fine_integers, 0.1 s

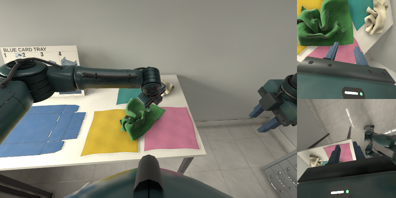R 338 -331 1030, 10 -1 -100, -100 0 -10, 40. L 521 -17 925, 42 -6 -91, 60 -73 33, 50. Base. Head 0 45. Camera 111 0 1349, 71 0 -70, 0 -100 0
33835,-33107,102997,-21742,21750,-1123,3969,52111,-1704,92457,26832,10388,5602,4988,0,0,0,17,7808

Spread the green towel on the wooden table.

33826,-33134,102990,-21729,21742,-1143,3969,52430,-2088,91964,25865,12127,5020,4988,-2,-18,-5,17,7795
